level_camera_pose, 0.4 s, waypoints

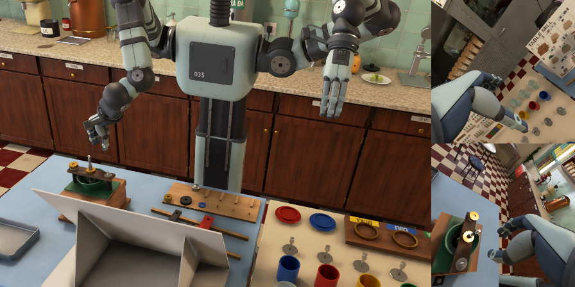R -293 554 910, 0 100 1, -68 -1 73, 35, tips 12 16 104, 20 63 106, 5 63 105, -8 34 55. L 261 331 762, 0 100 0, 25 0 97, 81, tips 13 10 103, 18 -89 104, 3 -89 105, -11 -90 102. Base. Camera 776, 3 51 86, 100 -6 0
R427638478500600501432499573035t500500500i500500500m500500500r500500500 L565583440500600500525500597081t500500500i500500500m500500500r500500500 B500500500

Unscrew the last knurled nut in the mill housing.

R412638475499600501512499599035
